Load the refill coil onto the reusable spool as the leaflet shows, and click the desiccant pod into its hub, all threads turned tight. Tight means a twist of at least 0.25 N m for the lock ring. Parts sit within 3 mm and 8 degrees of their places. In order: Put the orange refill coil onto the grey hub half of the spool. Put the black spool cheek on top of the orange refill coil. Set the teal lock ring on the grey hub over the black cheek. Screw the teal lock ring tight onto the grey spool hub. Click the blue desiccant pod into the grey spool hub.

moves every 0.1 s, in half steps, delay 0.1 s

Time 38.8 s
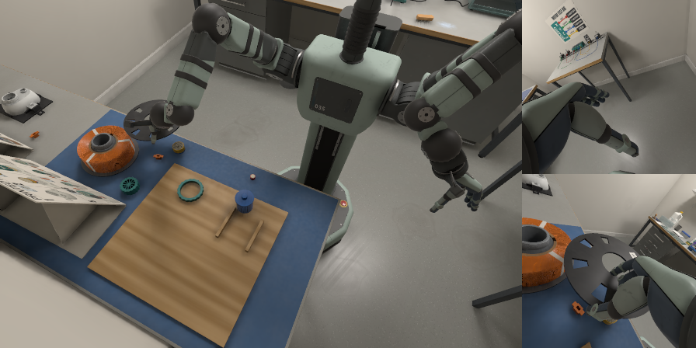C555 R415672410465594493481500598038t513506605i513576605m505538552r492536547e471588423 L619647331502595470400500491081t513510603i518411604m503411605r489410602e625567381

B496455528
B495447532
B495442536
B495440538
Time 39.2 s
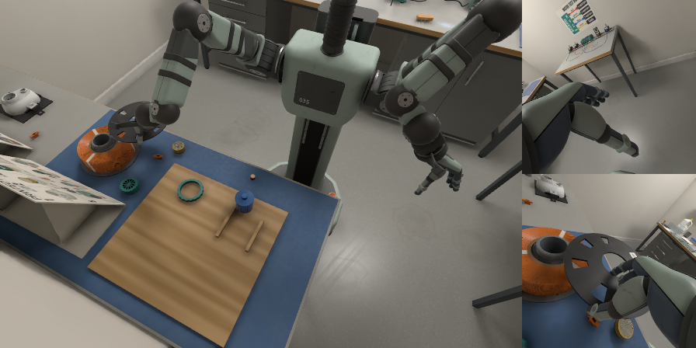C555 R405673409466594491474500597038t513506605i513576605m505538552r492536547e458588425 L614647344505595470401500484081t513510603i518411604m503411605r489410602e614567396

B495440538
B495443535
B495448532
B496456528
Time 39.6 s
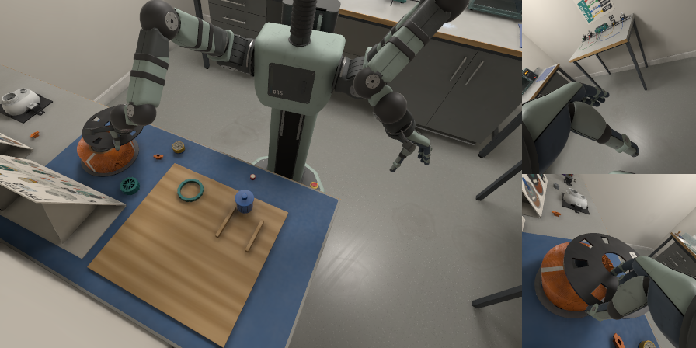C555 R385673403468594486462500593038t513506605i513576605m505538552r492536547e439588426 L601647365509595471404500472081t513510603i518411604m503411605r489410602e597567414

B497465523
B498476515
B499488508
hold
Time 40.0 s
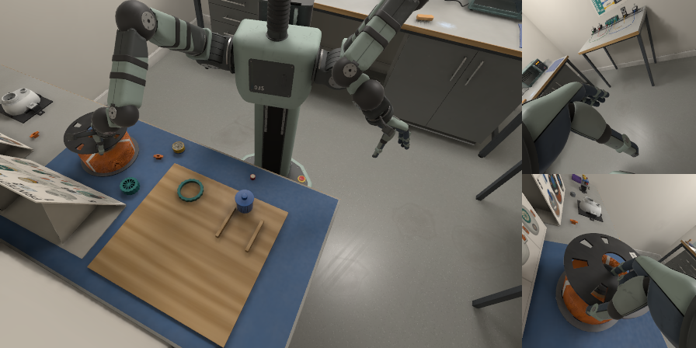C555 R375673398469594484456500590038t513506605i513576605m505538552r492536547e427588425 L593647376511595472406500465081t513510603i518411604m503411605r489410602e586567425

hold
hold
hold
hold
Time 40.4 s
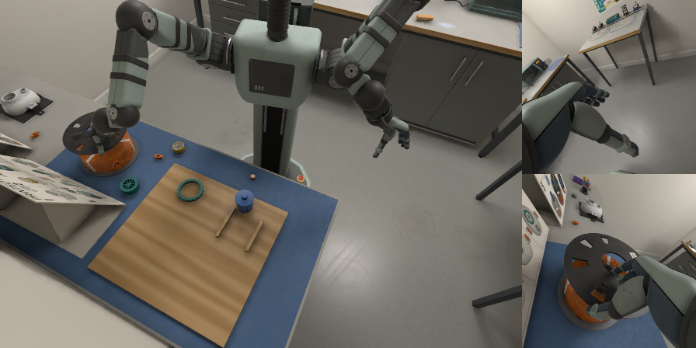C555 R376672397469594484455500589038t513506605i513576605m505538552r492536547e427588425 L594647376510595472407500464081t513510603i518411604m503411605r489410602e586567425

hold
hold
hold
R500500506489502496500
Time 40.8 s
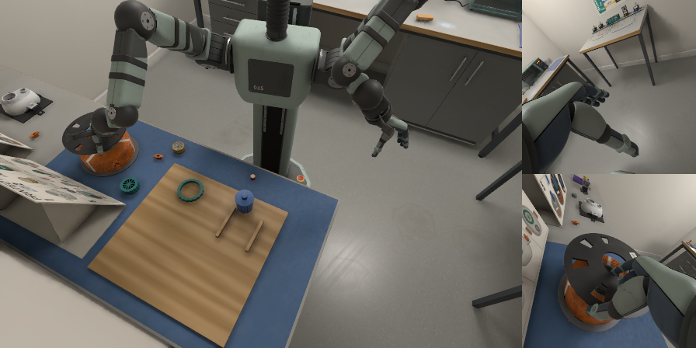C555 R375673397469594484455500590038t513506605i513576605m505538552r492536547e427588425 L593647376511595472406500465081t513510603i518411604m503411605r489410602e586567425

R499504510475502492500
R498508512472502488500
R498508512476502490500
R500510506485502493500
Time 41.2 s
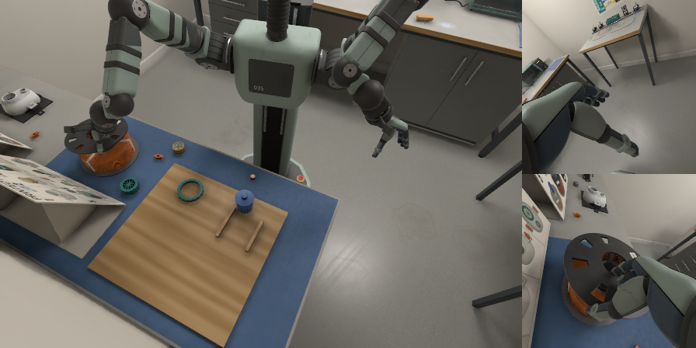C555 R375674398473592471457516589038t513506605i513576605m505538552r492536547e420585434 L593647376511595472406500465081t513510603i518411604m503411605r489410602e586567425

R502512501494502498500
R503512497
R505508497
R506502496
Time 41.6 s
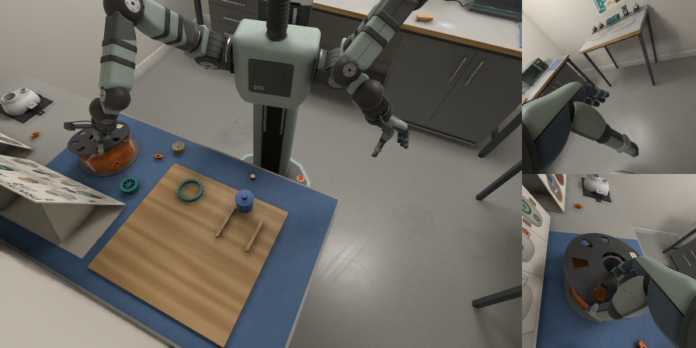C555 R375677398476590465459523588038t513506605i513576605m505538552r492536547e417586437 L593647376511595472406500465081t513510603i518411604m503411605r489410602e586567425

R506498494
hold
hold
hold
